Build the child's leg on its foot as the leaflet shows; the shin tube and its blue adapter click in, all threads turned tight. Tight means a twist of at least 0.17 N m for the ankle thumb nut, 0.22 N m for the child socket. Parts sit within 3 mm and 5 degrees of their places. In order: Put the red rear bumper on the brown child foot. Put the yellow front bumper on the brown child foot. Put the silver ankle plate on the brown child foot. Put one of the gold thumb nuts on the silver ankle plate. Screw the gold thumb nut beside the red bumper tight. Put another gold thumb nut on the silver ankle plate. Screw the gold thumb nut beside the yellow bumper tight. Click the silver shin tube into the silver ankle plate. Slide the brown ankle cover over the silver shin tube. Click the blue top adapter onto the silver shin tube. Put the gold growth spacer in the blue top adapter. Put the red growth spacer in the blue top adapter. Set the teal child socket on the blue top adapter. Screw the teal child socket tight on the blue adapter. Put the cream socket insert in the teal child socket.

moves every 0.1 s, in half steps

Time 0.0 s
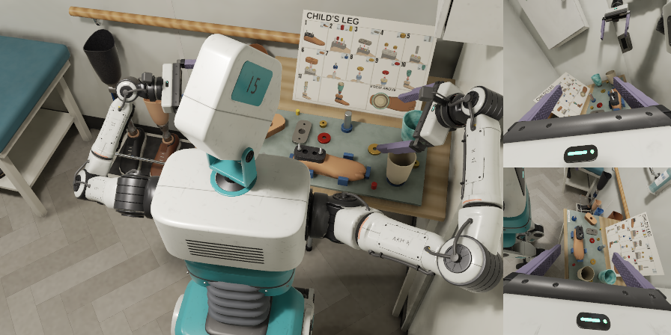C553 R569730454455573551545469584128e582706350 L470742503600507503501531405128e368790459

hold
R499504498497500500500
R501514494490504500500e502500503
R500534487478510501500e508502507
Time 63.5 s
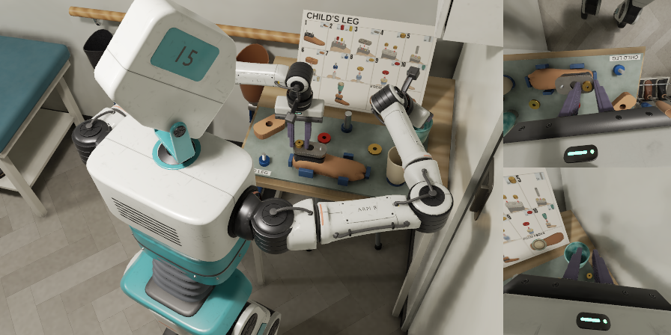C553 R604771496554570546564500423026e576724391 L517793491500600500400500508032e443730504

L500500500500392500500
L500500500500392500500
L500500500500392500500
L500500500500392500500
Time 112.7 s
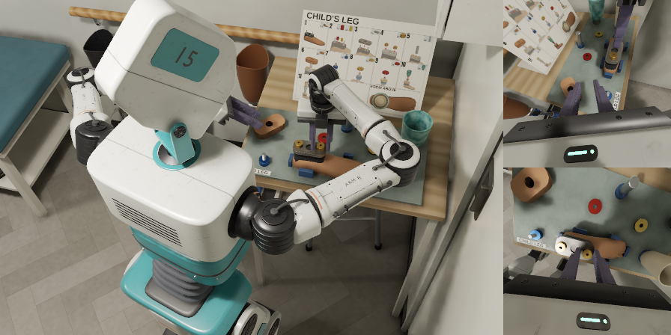C553 R532792487500600500600500496032e567726421 L488785510569571512516500401032e367744514

R500500500500392500500
R500500500500392500500e501494502
R500500500500392500500
R500500500500392500500
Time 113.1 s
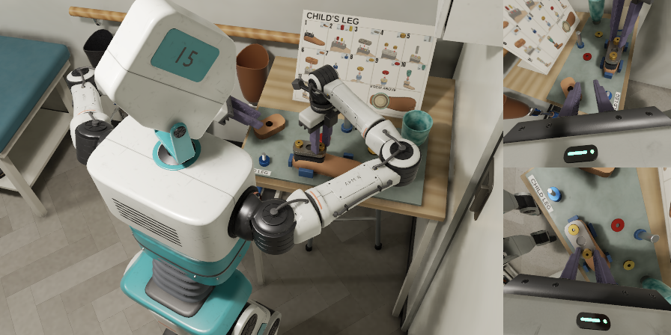C553 R532792487501600500578500563032e567725421 L488785510569571512516500401032e367744514

R500500500498392501500
R500500500498392501500
R500500500500392500500
R500500500500392500500
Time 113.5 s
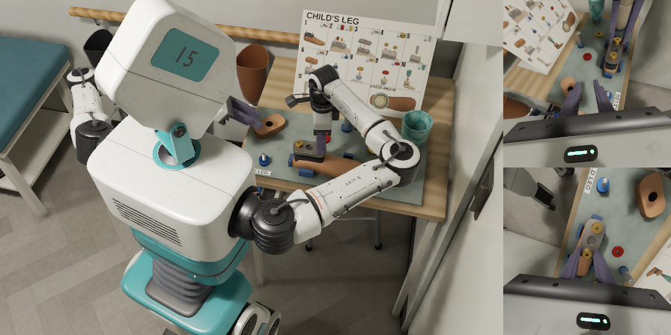C553 R532792487500600500496500600032e567726421 L488785510569571512516500401032e367744514

R500500500500392500500
R500500500500392500500
R500500500500392500500e501494502
R500500500500394500500
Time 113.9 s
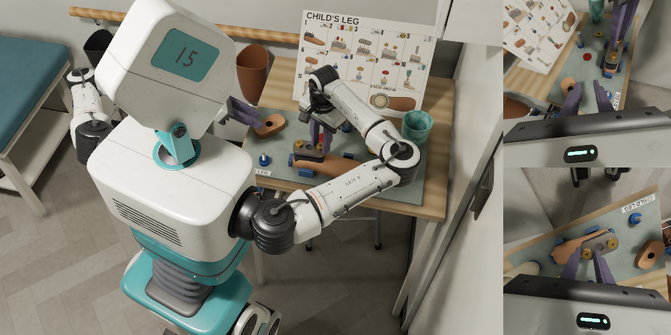C553 R532792487500600500424500565032e567726421 L488785510569571512516500401032e367744514

R500500500500394500500
R500500500500392500500
R500500500500398500500
R500500500500438500500
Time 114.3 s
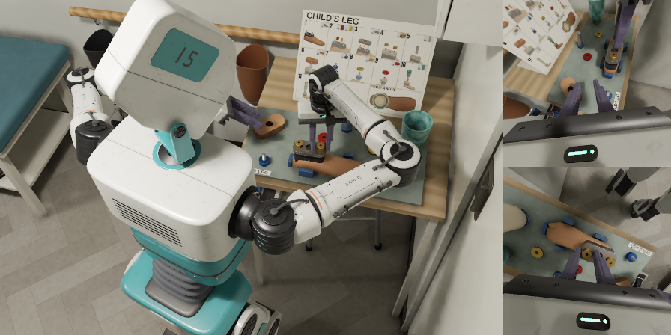C553 R532792487500600500400500495032e567726421 L488785510569571512516500401032e367744514

R500500500500480500500
hold
R500500500499500498486
hold
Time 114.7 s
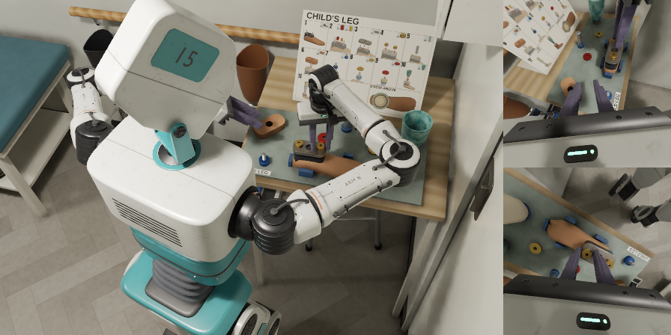C553 R532792487500600500400500492032e567726421 L488785510569571512516500401032e367744514

R500500500500500500500
hold
hold
hold
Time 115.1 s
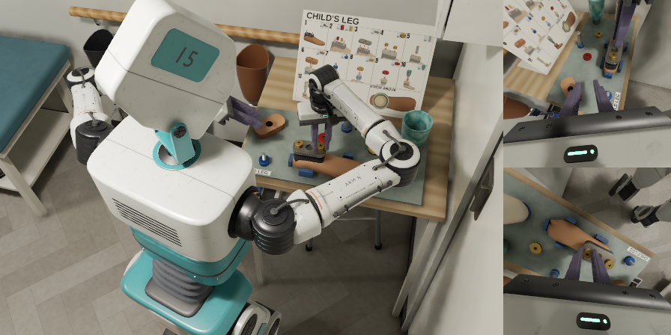C553 R532792487500600500400500492021e567726421 L488785510569571512516500401032e367744514

R500500500500508500500
R500500500500546500495
R500500500500586500500
R500500500500604500500e502496499
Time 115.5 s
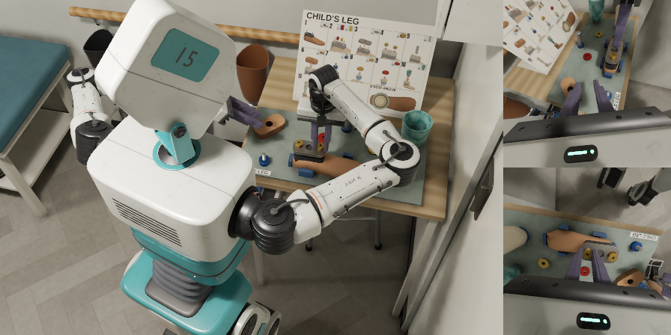C553 R532792487500600500406500535021e567726421 L488785510569571512516500401032e367744514

R500500500500608500500
R500500500500608500500
R498500501500608500500
R498500501500608500500
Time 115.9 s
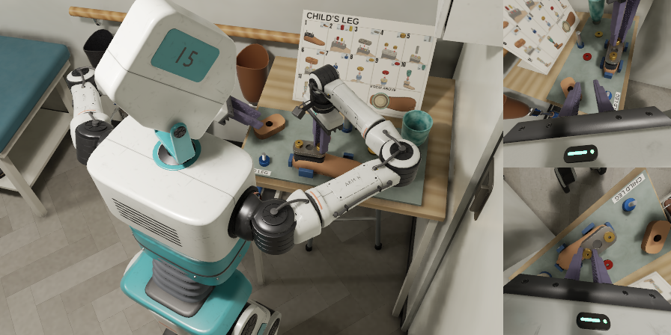C553 R532792487500600499462500593021e567726421 L488785510569571512516500401032e367744514

R498500501502606499500
R498500501502606499500
R498500501500608500500e501494502
R498500501500608500500
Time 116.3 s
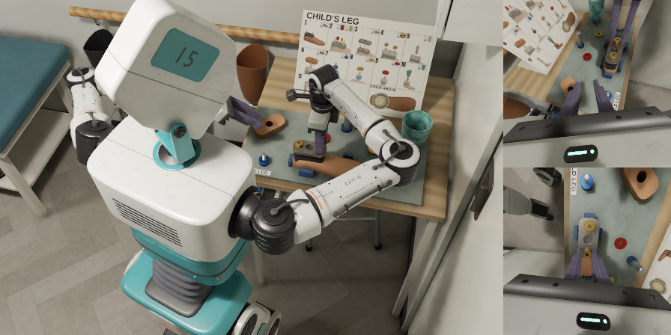C553 R532792487500600499532500595021e567726421 L488785510569571512516500401032e367744514

R498500501502608499500
R498500501503608500500
R498500501501608502500
R498500501500608500500
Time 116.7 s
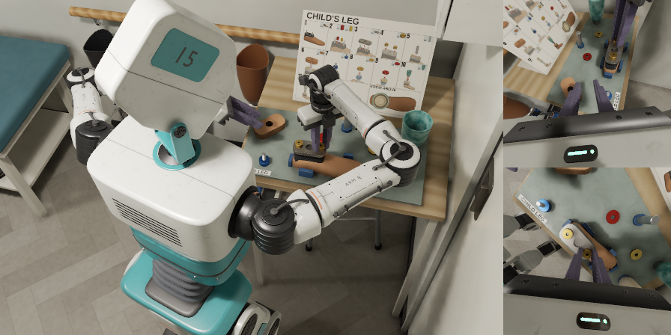C553 R532792487500600500595500531021e567726421 L488785510569571512516500401032e367744514

R498500501500608500500
R500500500500608500500
R500500500500608500500e501494502
R500500500502608499500
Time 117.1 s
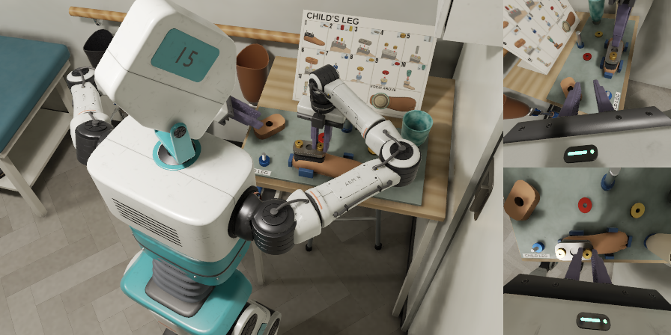C553 R532792487500600500587500452021e567726421 L488785510569571512516500401032e367744514

R500500500502608499500
R500500500500608500500
R500500500500608500500
R500500500500608500500
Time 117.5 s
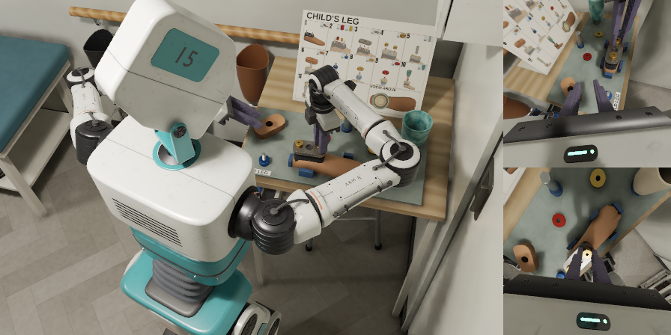C553 R532792487500600500524500403021e567726421 L488785510569571512516500401032e367744514

R500500500500608500500
R500500500500608500500e500496503
R500500500500600500500
R500500500500562500500
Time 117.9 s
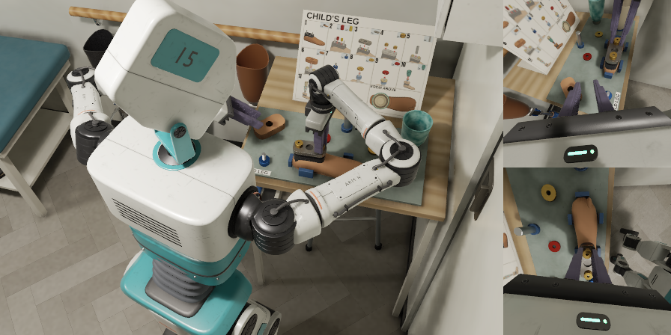C553 R532792487500600500451500413021e567726421 L488785510569571512516500401032e367744514

hold
hold
R500500500500500500500
R500500500500500500511
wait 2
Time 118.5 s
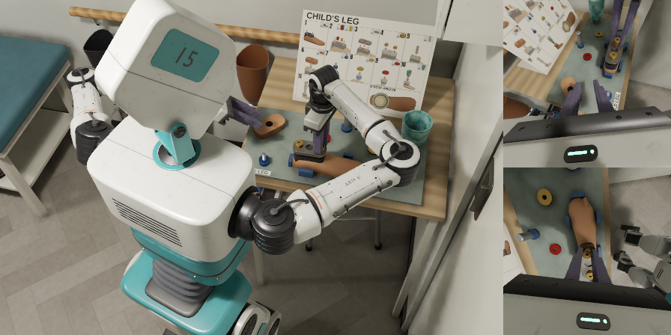C553 R532792487500600500448500415021e567726421 L488785510569571512516500401032e367744514

hold
R500500500500492500500
R500500500500456500500
R500500500500414500500
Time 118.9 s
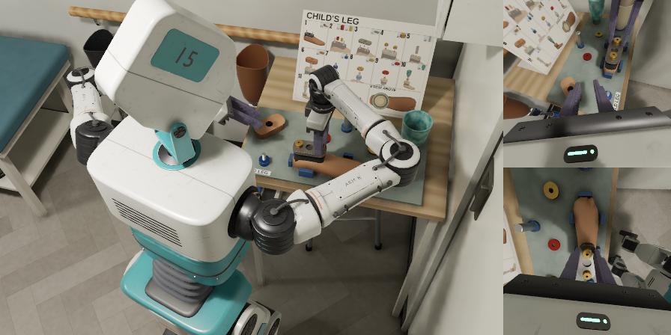C553 R532792487500600500461500408032e567726421 L488785510569571512516500401032e367744514

R500500500500396500500
R500500500500392500500
R500500500500392500500
R500500500500392500500
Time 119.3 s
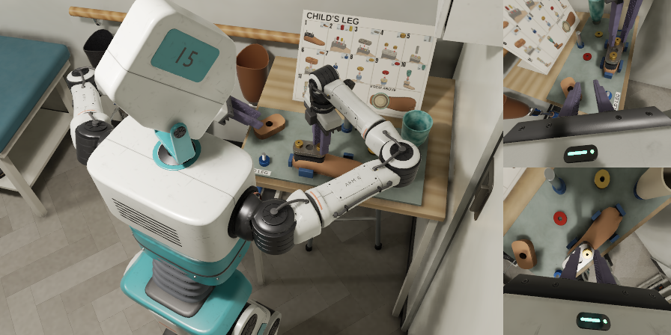C553 R532792487500600500540500408032e567726421 L488785510569571512516500401032e367744514

R500500500500392500500e502494499
R500500500500394500500
R500500500500394500500
R500500500500392500500
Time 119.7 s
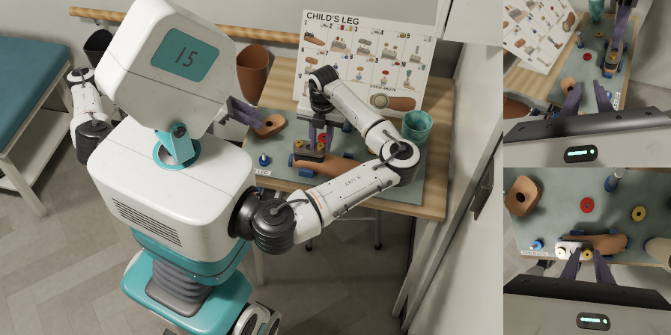C553 R532792487500600500594500466032e567726421 L488785510569571512516500401032e367744514

R500500500500392500500
R500500500500392500500
R500500500498392501500
R500500500498394501500
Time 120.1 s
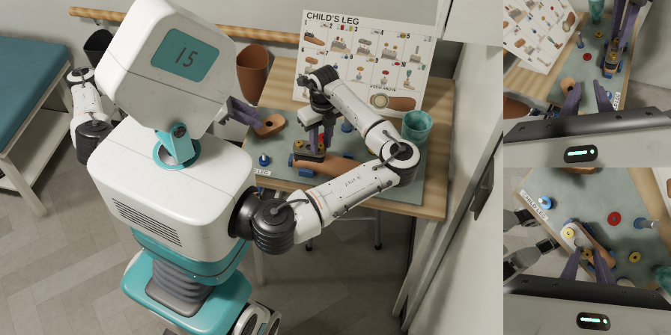C553 R532792487500600500589500546032e567726421 L488785510569571512516500401032e367744514

R500500500500394500500
R500500500500392500500e502494499
R500500500500392500500
R500500500500392500500
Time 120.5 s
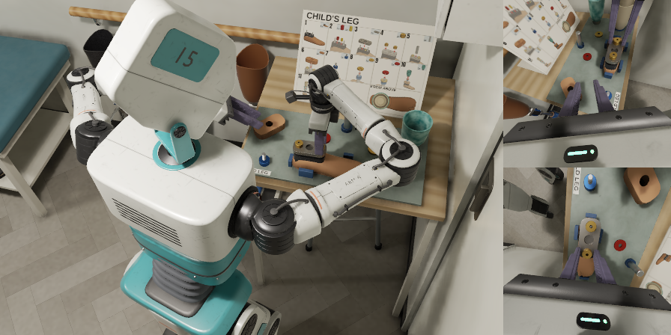C553 R532792487500600500517500599032e567726421 L488785510569571512516500401032e367744514

R500500500500392500500
R500500500500392500500
R500500500498392501500
R500500500498394501500
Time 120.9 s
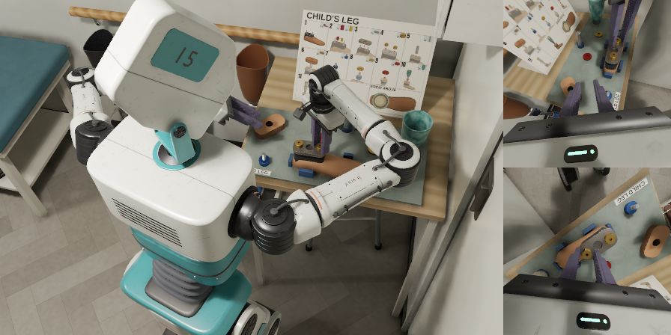C553 R532792487500600500439500580032e567726421 L488785510569571512516500401032e367744514

R500500500500394500500
R500500500500392500500
R500500500500392500500e502494499
R500500500500400500500
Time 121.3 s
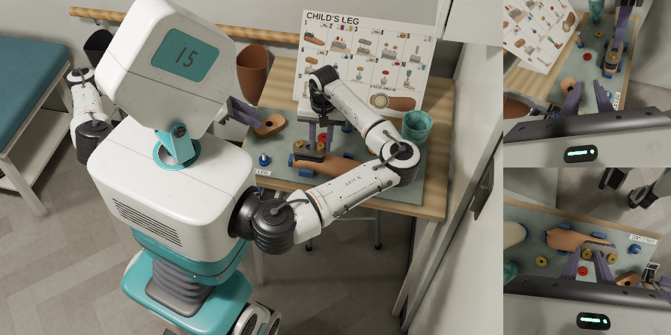C553 R532792487500600500401500511032e567726421 L488785510569571512516500401032e367744514

R500500500500438500500
R500500500500478500500
hold
R500500500500500500485
hold
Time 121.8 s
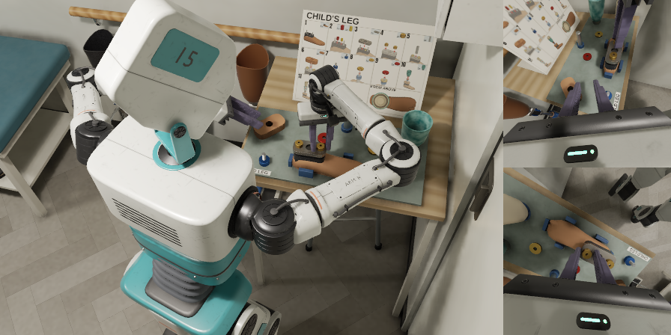C553 R532792487500600500400500492032e567726421 L488785510569571512516500401032e367744514

hold
hold
hold
hold
R500500500500508500494
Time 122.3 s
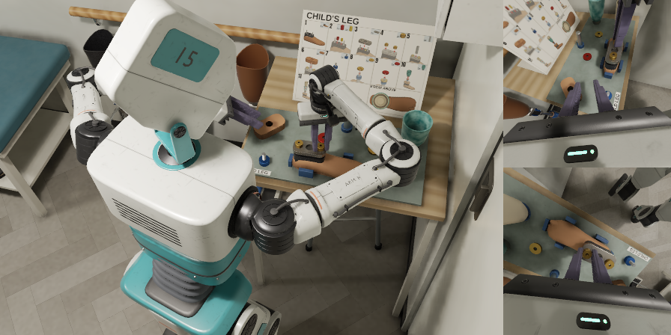C553 R532792487500600500400500492022e567726421 L488785510569571512516500401032e367744514

R500500500500546500500
R500500500500586500500
R500500500500604500500
R500500500500608500500
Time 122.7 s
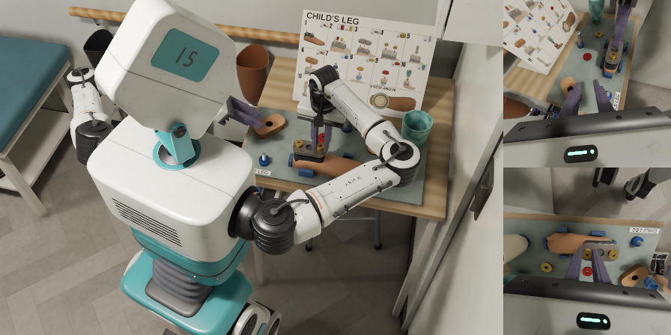C553 R532792487500600500411500545022e567726421 L488785510569571512516500401032e367744514

R500500500500608500500
R500500500500608500500e500494503
R500500500500608500500
R500500500500608500500
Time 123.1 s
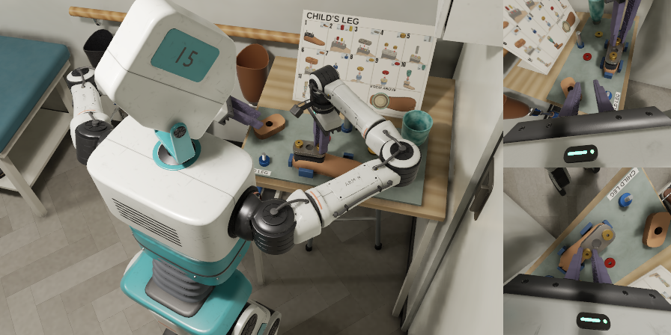C553 R532792487500600500463500593022e567726421 L488785510569571512516500401032e367744514

R500500500500608500500
R500500500499608498500
R500500500499608498500
R500500500500608500500
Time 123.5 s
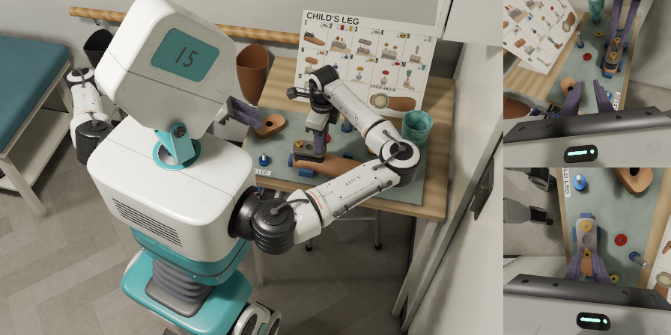C553 R532792487500600500552500586022e567726421 L488785510569571512516500401032e367744514

R500500500500608500500
R500500500500608500500e502494499
R500500500500608500500
R500500500500608500500
